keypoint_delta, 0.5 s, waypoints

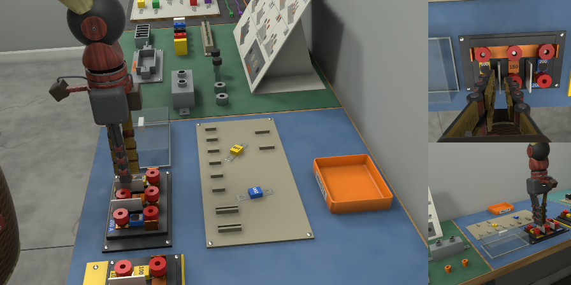R -180 508 650, 0 100 0, 8 0 -100, 14. Camera 583, -2 57 82, 100 4 0

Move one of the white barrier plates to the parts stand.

R501513501
